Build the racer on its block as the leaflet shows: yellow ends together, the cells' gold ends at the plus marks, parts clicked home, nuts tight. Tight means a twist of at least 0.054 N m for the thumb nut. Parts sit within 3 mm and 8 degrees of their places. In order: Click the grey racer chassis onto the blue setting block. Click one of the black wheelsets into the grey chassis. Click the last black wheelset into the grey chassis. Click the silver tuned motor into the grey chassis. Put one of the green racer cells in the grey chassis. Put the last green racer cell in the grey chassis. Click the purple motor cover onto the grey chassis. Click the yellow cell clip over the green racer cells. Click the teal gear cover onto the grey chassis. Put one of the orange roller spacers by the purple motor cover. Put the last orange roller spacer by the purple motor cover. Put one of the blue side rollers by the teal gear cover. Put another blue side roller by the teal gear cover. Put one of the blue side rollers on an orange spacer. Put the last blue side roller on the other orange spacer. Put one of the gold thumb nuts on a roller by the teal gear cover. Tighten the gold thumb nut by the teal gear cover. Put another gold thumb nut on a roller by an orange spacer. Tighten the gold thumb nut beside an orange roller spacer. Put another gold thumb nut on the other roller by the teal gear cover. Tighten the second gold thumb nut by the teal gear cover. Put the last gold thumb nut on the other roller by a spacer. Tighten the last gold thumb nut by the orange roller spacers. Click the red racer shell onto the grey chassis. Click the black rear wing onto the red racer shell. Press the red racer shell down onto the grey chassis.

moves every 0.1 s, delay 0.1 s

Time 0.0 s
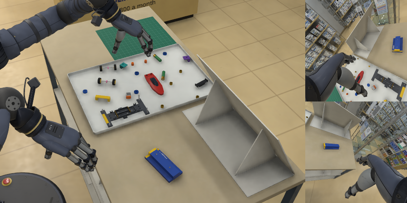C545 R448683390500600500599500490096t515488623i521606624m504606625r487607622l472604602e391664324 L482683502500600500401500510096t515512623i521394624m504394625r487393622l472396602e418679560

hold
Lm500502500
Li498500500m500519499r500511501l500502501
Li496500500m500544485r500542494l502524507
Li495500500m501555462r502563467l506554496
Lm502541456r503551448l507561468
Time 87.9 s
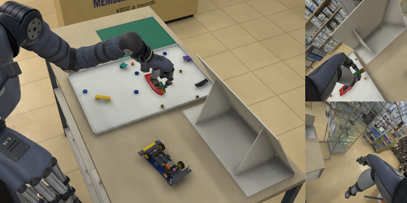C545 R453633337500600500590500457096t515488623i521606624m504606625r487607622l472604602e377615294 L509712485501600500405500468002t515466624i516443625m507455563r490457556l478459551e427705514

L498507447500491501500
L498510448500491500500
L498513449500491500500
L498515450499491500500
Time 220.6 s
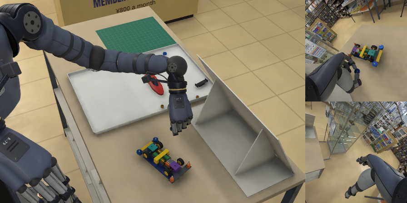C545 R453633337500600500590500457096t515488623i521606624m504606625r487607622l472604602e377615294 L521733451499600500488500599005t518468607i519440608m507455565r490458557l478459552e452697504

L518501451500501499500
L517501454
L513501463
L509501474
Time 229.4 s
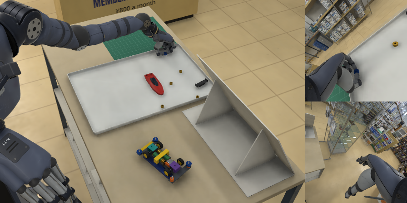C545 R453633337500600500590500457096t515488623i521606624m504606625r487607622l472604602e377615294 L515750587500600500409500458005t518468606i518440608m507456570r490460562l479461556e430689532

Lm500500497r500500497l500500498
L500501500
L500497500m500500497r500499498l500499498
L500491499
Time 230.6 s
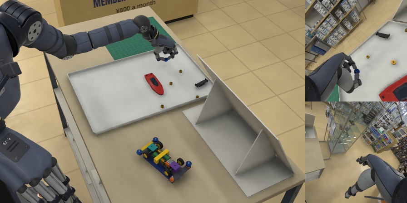C545 R453633337500600500590500457096t515488623i521606624m504606625r487607622l472604602e377614294 L515739557500600501406500467005t518468607i519440608m507455564r490459558l478459552e416698527

L501493445500506500500
L501493445500505500500
L501493445499505500500
L501494445499506500500
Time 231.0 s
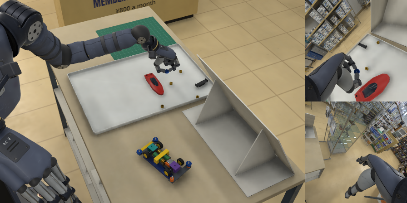C545 R453633337500600500590500457096t515488623i521606624m504606625r487607622l472604602e377615294 L515736533500600501403501474005t518468607i519440608m507455564r490459558l478459552e414704520

L501495445499506501500
L500496445500505501500
L500496445500505500500i501505497r500499500
L501497444499505500500
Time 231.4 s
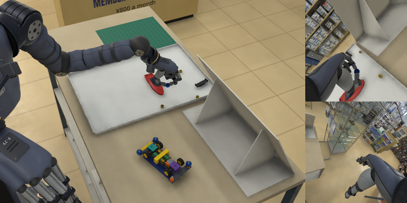C545 R453633337500600500590500457096t515488623i521606624m504606625r487607622l472604602e377615294 L515734509500600501402500482005t518468607i519440608m507455564r490458558l478459552e415708514

L501497445499506500500
L501498445500506500500
L500499445500505500500
L500499444499505500500
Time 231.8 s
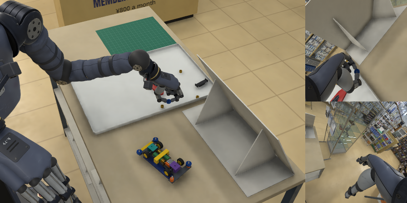C545 R453633337500600500590500457096t515488623i521606624m504606625r487607622l472604602e377615294 L516733485500600501401500490005t518468607i519440608m507455564r490458558l478459552e419711505

L501499444499506500500
L501500445500506500500
L501500445500505500500
L500500445499505500500
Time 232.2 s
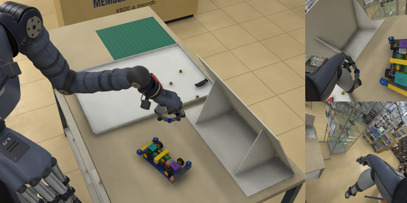C545 R453633337500600500590500457096t515488623i521606624m504606625r487607622l472604602e377615294 L516733461500600500400500498005t518468607i519440608m507455564r490458558l478459552e425714494

L500500445499505500500
L500501445500505500500
L501501444500506500500
L501501444500506500500e520496480
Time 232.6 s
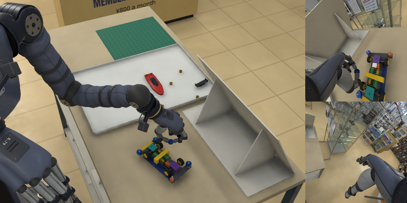C545 R453633337500600500590500457096t515488623i521606624m504606625r487607622l472604602e377615294 L516733437500600500400500506005t518468607i519440608m507455564r490458558l478459552e430715480

L500501446500505500500e525492489
L500502452500504500500e524491489
L500501461499504500500e519492490
L500500472499503500500e516493494
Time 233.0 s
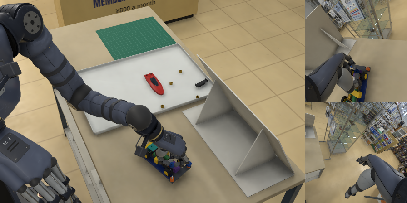C545 R453633337500600500590500457096t515488623i521606624m504606625r487607622l472604602e377615294 L516734416500600501401500513005t518468607i519440608m507455564r490458558l478459552e440712475

L500500486e509496498
L500500496e503499500
hold
hold
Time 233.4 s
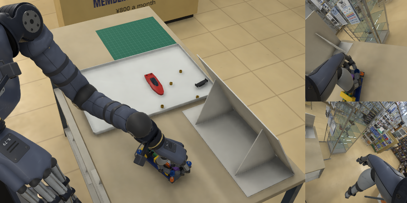C545 R453633337500600500590500457096t515488623i521606624m504606625r487607622l472604602e377615294 L516734412500600500401500514005t518468607i519440608m507455564r490458558l478459552e443711475

L500505501
L500509501
L500509501
L500506500
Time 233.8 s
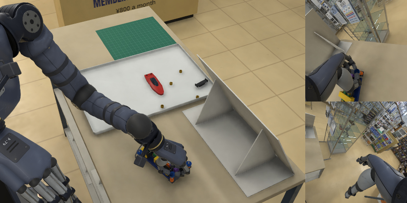C545 R453633337500600500590500457096t515488623i521606624m504606625r487607622l472604602e377615294 L516737413500600500401500514005t518468607i519440608m507455564r490458558l478459552e442711475

L500503500
L500501500
hold
hold
L500505500
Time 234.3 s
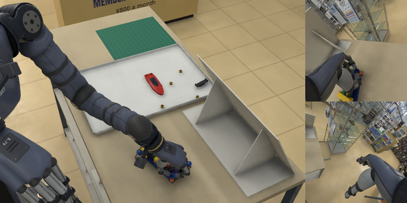C545 R453633337500600500590500457096t515488623i521606624m504606625r487607622l472604602e377615294 L516738413500600500401500514005t518468607i519440608m507455564r490458558l478459552e441711475

L500508500i500503499
L500506500t500499500i500501500
Lt500501500i500499500
L500501500t500503500i500498500
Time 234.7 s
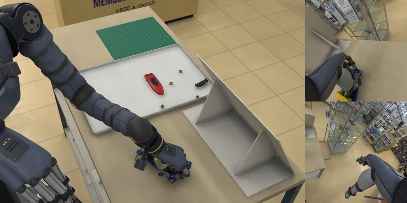C545 R453633337500600500590500457096t515488623i521606624m504606625r487607622l472604602e377615294 L516740413500600500401500514006t518468607i519440608m507455564r490458558l478459552e441711475

Lt500504501i500496500
Lt500503500i500495500m500501502r500500502l500500502
Li499497500m500501505r500500503l501502503
L500500500m500501507r500500504l501503503
